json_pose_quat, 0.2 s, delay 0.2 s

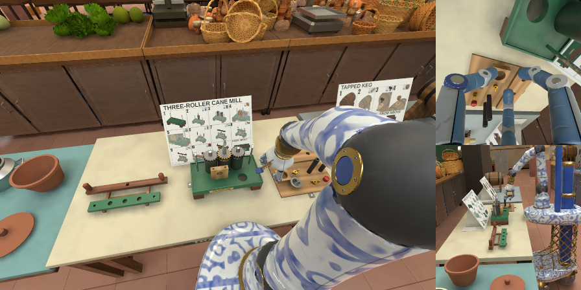R 388 -103 155, 25 -7 -97, 97 -3 25, 36, tips 0 -27 147, 22 13 147, -22 13 147. Base. Head -5 48. Camera 19 144 722, 67 -6 -74, -9 -100 0
{"arm": {"position": [0.388, -0.103, 0.155], "rotation": [0.113, 0.716, 0.686, 0.064], "gripper": 0.036, "thumb": [0.000, -0.027, 0.147], "index": [0.022, 0.013, 0.147], "middle": [-0.022, 0.013, 0.147]}, "base": [0.000, 0.000, 0.000], "head": [-0.089, 0.837]}

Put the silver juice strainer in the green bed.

{"arm": {"position": [0.382, -0.195, 0.123], "rotation": [0.126, 0.732, 0.666, 0.065], "gripper": 0.024, "thumb": [0.000, -0.024, 0.147], "index": [0.021, 0.012, 0.147], "middle": [-0.021, 0.012, 0.147]}}
